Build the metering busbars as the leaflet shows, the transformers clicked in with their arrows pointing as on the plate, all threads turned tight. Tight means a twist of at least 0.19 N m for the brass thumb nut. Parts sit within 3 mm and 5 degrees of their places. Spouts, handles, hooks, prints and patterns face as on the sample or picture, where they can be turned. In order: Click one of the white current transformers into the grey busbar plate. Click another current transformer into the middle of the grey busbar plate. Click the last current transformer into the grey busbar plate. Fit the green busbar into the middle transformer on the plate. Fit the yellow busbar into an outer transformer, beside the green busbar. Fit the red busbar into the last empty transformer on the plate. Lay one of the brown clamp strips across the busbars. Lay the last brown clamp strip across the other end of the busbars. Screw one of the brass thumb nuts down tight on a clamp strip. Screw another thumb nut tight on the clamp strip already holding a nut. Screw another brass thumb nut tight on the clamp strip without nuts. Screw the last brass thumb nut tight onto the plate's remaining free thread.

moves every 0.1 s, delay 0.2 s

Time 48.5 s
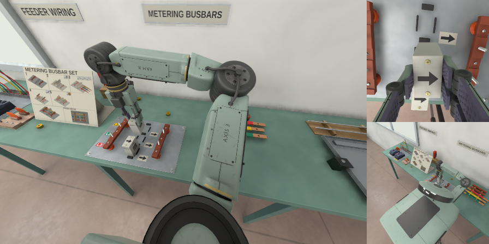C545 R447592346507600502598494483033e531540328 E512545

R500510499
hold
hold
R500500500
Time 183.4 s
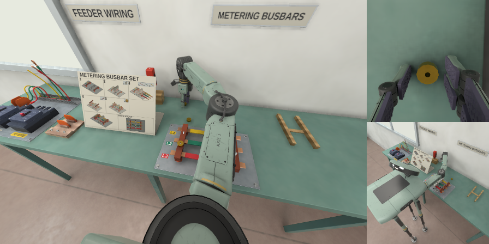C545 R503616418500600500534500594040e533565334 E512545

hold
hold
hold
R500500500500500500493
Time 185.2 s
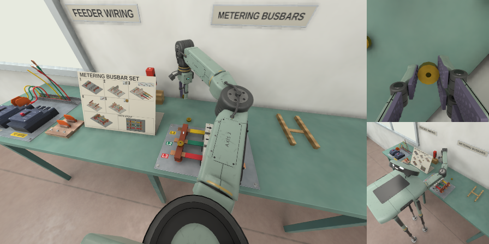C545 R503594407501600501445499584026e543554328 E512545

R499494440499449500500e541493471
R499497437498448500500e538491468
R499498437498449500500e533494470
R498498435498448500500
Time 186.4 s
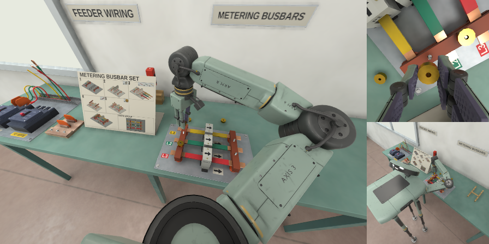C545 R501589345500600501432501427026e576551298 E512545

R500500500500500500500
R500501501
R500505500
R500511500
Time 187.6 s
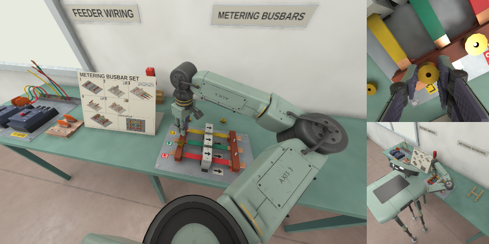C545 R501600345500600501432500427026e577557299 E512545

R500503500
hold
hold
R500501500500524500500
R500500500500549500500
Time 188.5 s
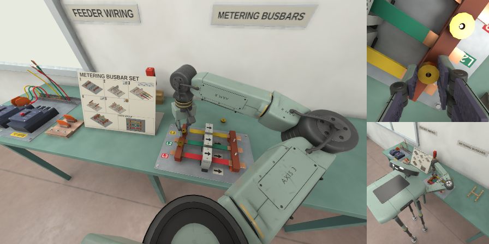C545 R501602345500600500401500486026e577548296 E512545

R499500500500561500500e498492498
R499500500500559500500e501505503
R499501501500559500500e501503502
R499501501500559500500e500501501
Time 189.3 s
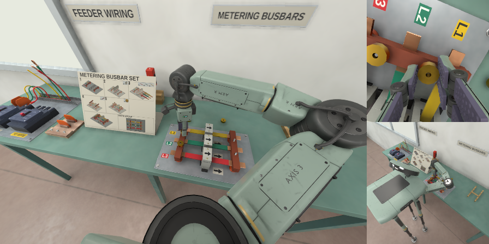C545 R501602345500600500506500600026e576544295 E512545

R499501501500560500500e499499500
R499501501500559500500e501505502
R500501501500560500500e500500501
R500501501500559500500e500502501
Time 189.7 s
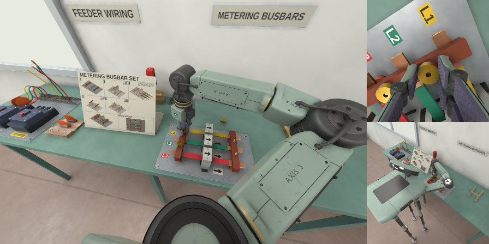C545 R501602345500600500581500559026e576544295 E512545

R500501501500560500500e499498500
R500501501500560500500e500503501
R500501501500558500500e499498500
R500501501500559500500e500502501
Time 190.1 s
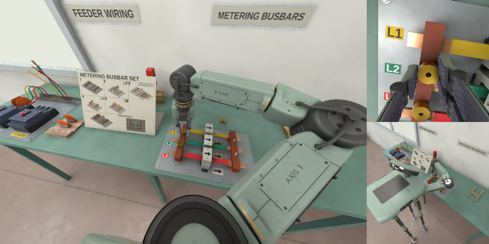C545 R501602345500600500599500484026e576544294 E512545

R500501501500559500500e500501500
R500501501500560500500e501504501
R500501500500559500500e499496499
R500501500500555500500
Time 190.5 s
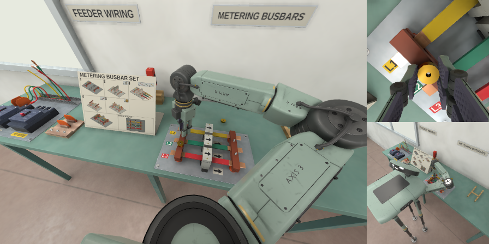C545 R501602345500600500541500409026e576544294 E512545

R500501500500535500500
R500501501500512500500
hold
R500501501500500500500
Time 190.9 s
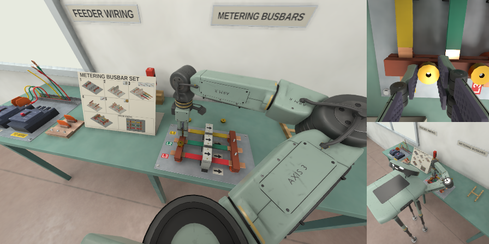C545 R501602345500600500479500402026e575540293 E512545

R500500500
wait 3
R500500500500500500510
R500500500500500500506
hold
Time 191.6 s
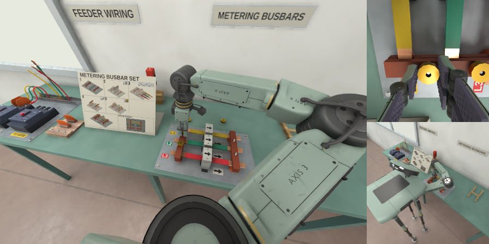C545 R501602345500600500478500402026e575540292 E512545

hold
R500500500500498500500
R500499500500480500500
R499500501500457500500
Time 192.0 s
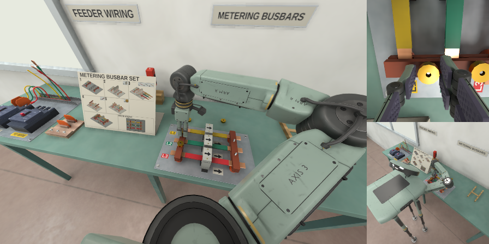C545 R501602345500600500479500402032e575540292 E512545

R499501501500444500500
R500501500500442500500e504525510
R500500500500441500500
R499500500500441500500
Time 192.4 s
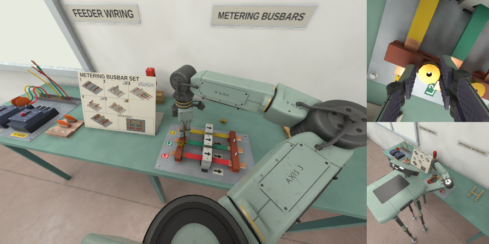C545 R501602345500600500542500409032e577548296 E512545

R499500500500441500500
R500500500500440500500e500506503
R500500500500439499500
R500500499500441500500e500500500
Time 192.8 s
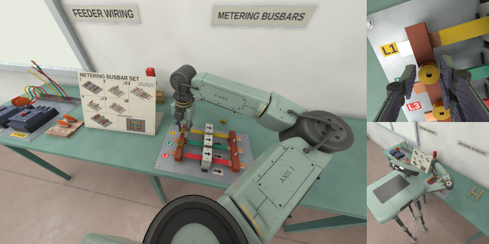C545 R501602345499600500597500475032e577555298 E512545

R499501499500441500500e500499500
R500500500500441500500e500499500
R500500500500441500500e500500500
R500500500500441500500e501503500
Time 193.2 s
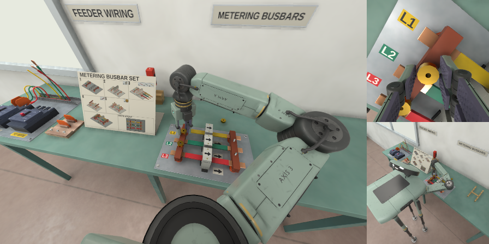C545 R501602345500600500587500550032e577555299 E512545

R500500499500441500500e501498498
R500500499500440500500
R501500500500441500500e501498498
R500500500500440500500e501499499
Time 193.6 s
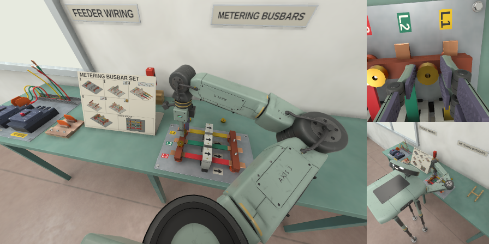C545 R501602345500600500516500599032e577555299 E512545

R501499500500440500500e500498499
R500500500500440500500e500500500
R500500500500441500500e501503500
R500500500500439500500e500499500
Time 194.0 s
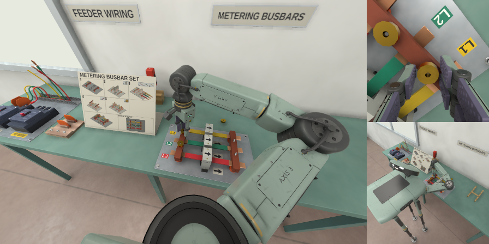C545 R501602345500600500427500568032e577556298 E512545

R500500500500440500500
R501500500500442500500e500497499
R500501501500440500500e500499500
R501500501500441499488
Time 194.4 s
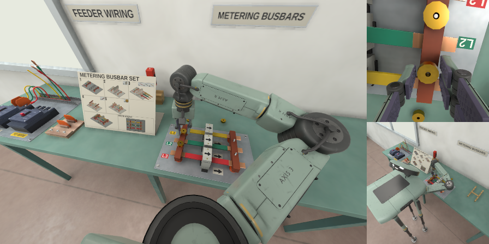C545 R501602345499600500401499486032e577556298 E512545

R500500500500460500500
R500500500500483500500
hold
hold
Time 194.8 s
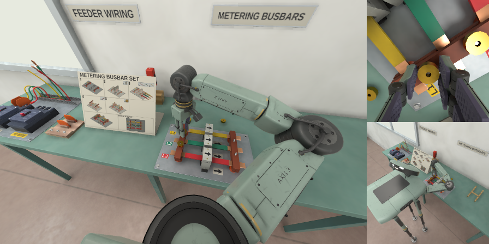C545 R501602345499600500432500426026e577559299 E512545

R501500501500501500493
R501500501500502500504
R500500500500520500500
R500500500500544500500
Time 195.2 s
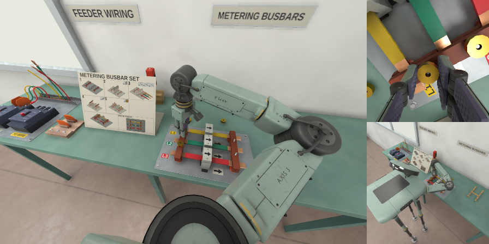C545 R501602345500600500433500426026e577559300 E512545

R500500500500556500500
R500500500500558500500
R500500500500558500500e497475492
R500500500500559500500
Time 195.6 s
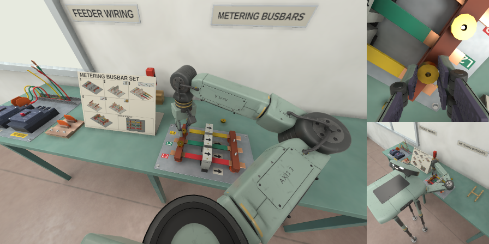C545 R501602345500600500402500481026e577552297 E512545

R500500500500560500500
R500500500500560500500e498492498
R499500500500559500500e499499501
R499500500500559500500e499502502
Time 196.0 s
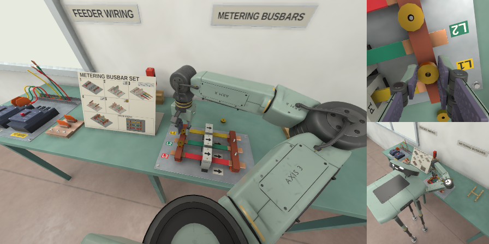C545 R501602345500600500417500555026e576544294 E512545

R499500500500559500500e499498500
R499500500500559500500e499499501
R499500500500559500500e500503503
R499500501500559500500e500502502
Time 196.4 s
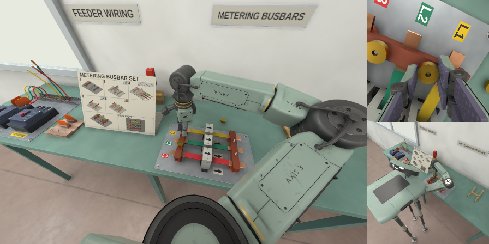C545 R501602345500600500501500600026e576544294 E512545

R499500501500560500500e500501501
R499500501500559500500e499499501
R499500501500560500500e500500501
R499500501500559500500e500499500
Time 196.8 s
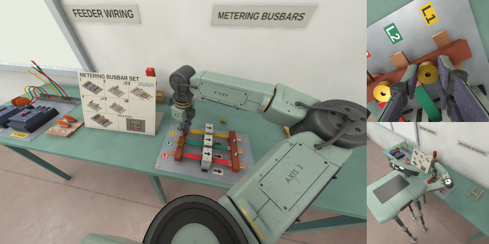C545 R501602345500600500578500563026e576544295 E512545

R499500501500560500500e500500500
R499500501500560500500e500499500
R500500502500559500500e501504502
R500500502500560500500e500499500
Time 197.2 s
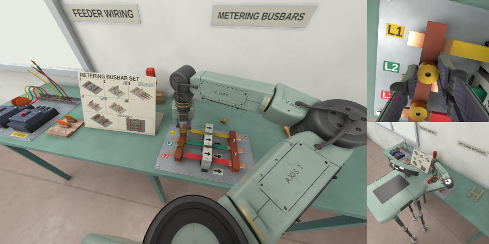C545 R501602345500600499599500490026e576544295 E512545

R500500501500560500500e500502501
R500500501500558500500e500498499
R500500501500560500500
R500500501500559500500e495478492
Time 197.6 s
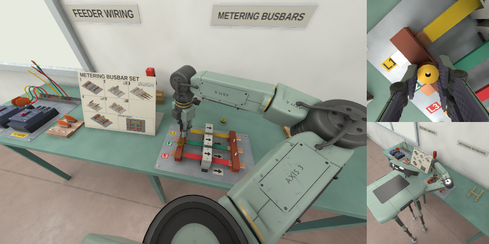C545 R501602345500600500546500411026e576544294 E512545

R500500501500541500500
R500500501500516500500
R500500501500503500500
hold
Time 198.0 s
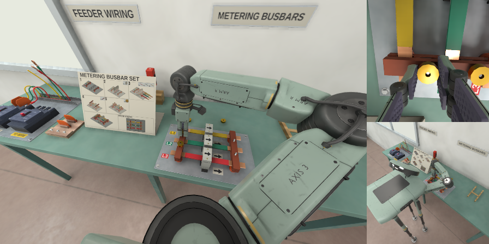C545 R501602345499600500479500402026e574538292 E512545

R500500501500500500510
R500500501500500500506
hold
hold
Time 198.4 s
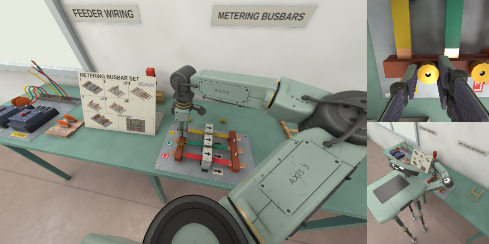C545 R501602345499600500478500402027e574538292 E512545

R500500500500498500500
R500500500500480500500
R500500500500456500500
R500501500500444500500e505525510
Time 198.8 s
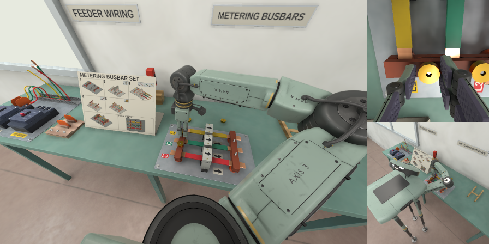C545 R501602345500600500483500402032e575539292 E512545

R500500500500442500500
R499500500500441500500
R499500500500440500500
R500500500501441500500e501523509
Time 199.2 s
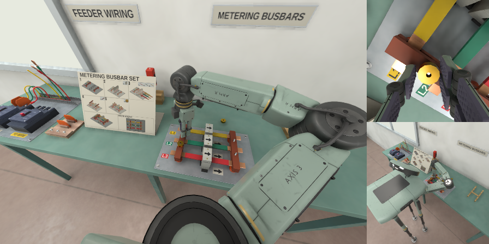C545 R501602345499600500560500420032e577549296 E512545

R500500500501440500500
R500500500500440500500e500505503
R499501500500441500500
R499500499500441500500e499497500
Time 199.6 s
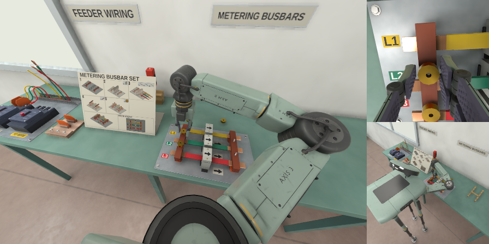C545 R501602345500600500599500486032e577556299 E512545

R500500499500441500500e499497500
R501499500500441500500e500497499
R500500500500441500500e500499500
R500501500500441500500e500502501
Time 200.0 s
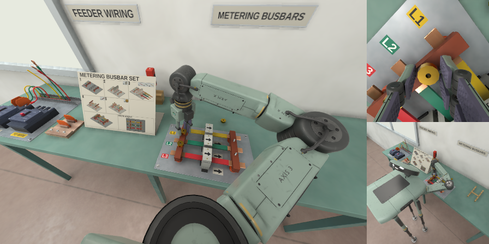C545 R501602345500600500566500575032e577556299 E512545

R500501499500439500500e500498499
R500500499500441500500
R501499500500441500500e500498499
R500500500500441500500e500500500
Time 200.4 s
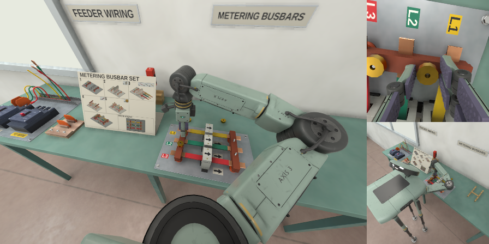C545 R501603345500600500494500600032e577556299 E512545

R501500500500440500500e501498498
R500500500500440500500e501500499
R501500500500440500500e500500500
R500500500500441500500e501500499
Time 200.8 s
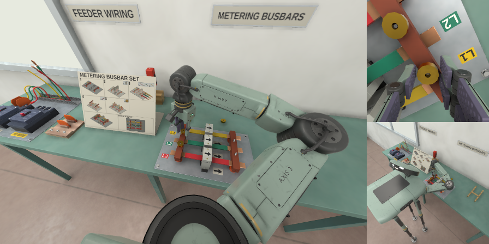C545 R501602345500600500420500559032e577556298 E512545

R500500501500441500500
R500500501500441500500
R500500501500442500488
R500500500500461500500
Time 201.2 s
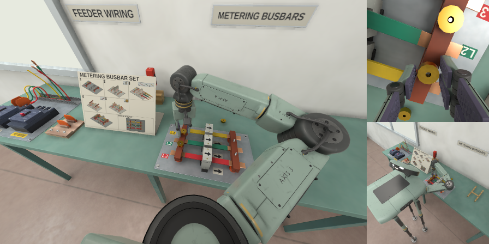C545 R501602345500600500403500475032e577557299 E512545

R500500500500484500500
hold
hold
R501500500500501499493
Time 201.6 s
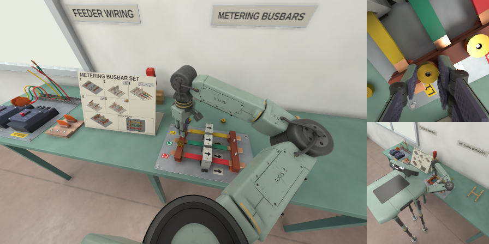C545 R501602345499600500433499426027e577563301 E512545

R501500500500502499504
R501500500500520500500e501490496
R501500500501544500500
R501500500500556500500
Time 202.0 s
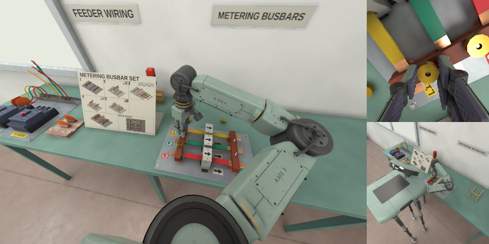C545 R501602345500600500430500429026e577561300 E512545

R501500500500559499500
R500500499500560499500
R500500499500561500500
R500500499500560500500
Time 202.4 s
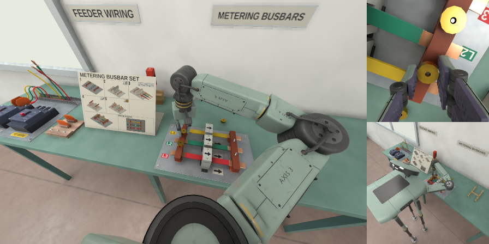C545 R501602345500600500400500491026e577555298 E512545

R500501499500560500500
R499501499500559500500e497487497
R499501500500560500500e497491498
R499501500500560500500e499500501
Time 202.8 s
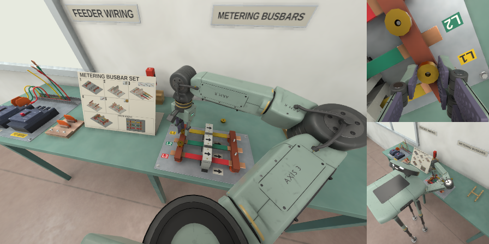C545 R501602345500600500430500572026e576546295 E512545

R499501500500559500500e499498501
R499501500500560500500e500502502
R499501500500561501500e499498500
R499501501500560501500e500502501
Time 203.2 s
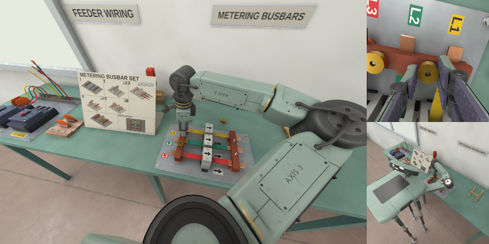C545 R501602345501600500511500599026e576544294 E512545

R499501501500559500500e500500501
R499501501500560500500e500505503
R499501501500560500500e500499500
R499501501500560500500e500502501
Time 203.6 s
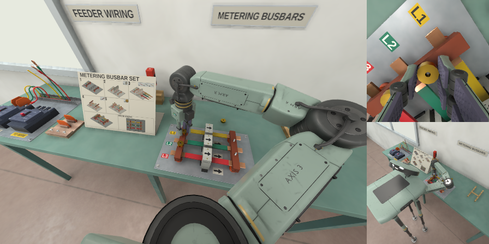C545 R501603345500600500584500554026e576544295 E512545

R499501501500560500500e500498499
R499501501500560500500e501502501
R500501501501559500500e500498499
R500501501501559500500e501502500
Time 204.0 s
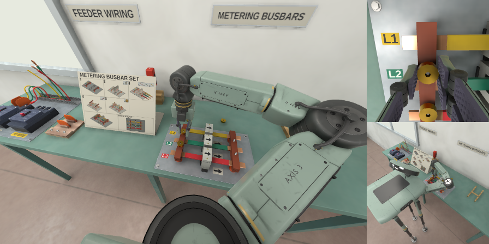C545 R501602345500600499595500468026e576544295 E512545

R500501501500561500500e499496498
R500501501500560500500e500499499
R500501501500559500500e499496499
R500501501500540500500
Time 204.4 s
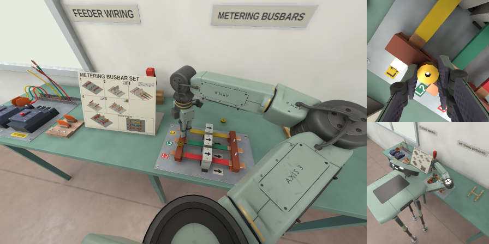C545 R501602345500600500525500403026e576543294 E512545

R500501501500517500500
hold
hold
R500500500500500500500
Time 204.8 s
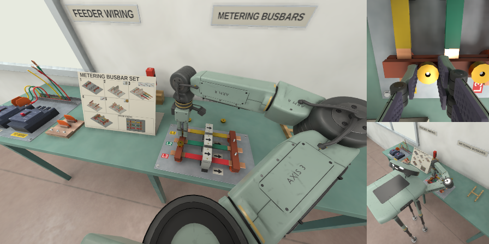C545 R501603345500600500478500402026e575542293 E512545

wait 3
R500500500500500500510
R500500500500500500506
hold
hold
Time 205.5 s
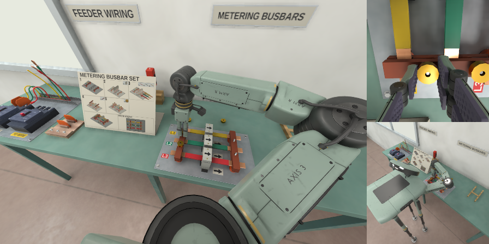C545 R501603345500600500478500402026e575542293 E512545

R500499501500494500500
R500499501500473500500
R500501501500453500500
R500502501500444500500
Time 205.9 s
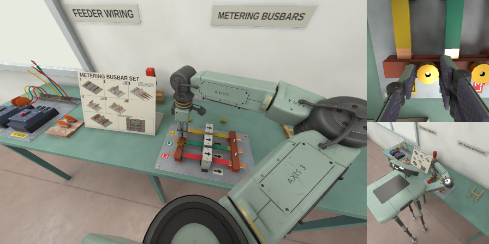C545 R501602345500600500486500401032e576543294 E512545

R500501500500442500500e503525509
R499500500500443500500
R499500500500444500500
R499500500500442500500e500509505
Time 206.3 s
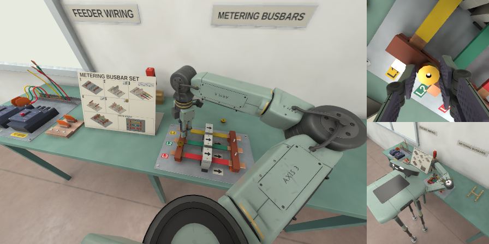C545 R501602345500600500563500422032e577553298 E512545

R500500500500443500500e500501501
R500500499500442500500e500502501
R500501499500441500500e500498499
R499501500500441500500
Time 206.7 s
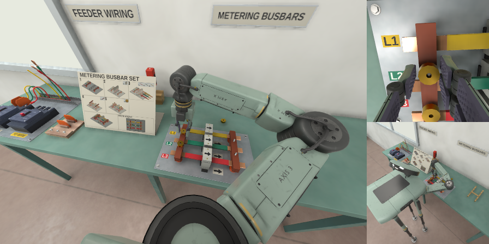C545 R501603345500600499599500485032e577555299 E512545

R500500500500444500500e500500500
R500500500500442500500e501499499
R501500499500442500500e501499499
R500500499500442500500e501499499
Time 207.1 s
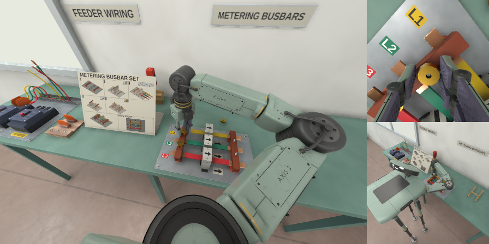C545 R501603345500600500568500573032e577555299 E512545

R500500500500442500500e501502500
R500500500500442500500e500498499
R500500500500442500500e500502501
R501500500500442500500e501500499
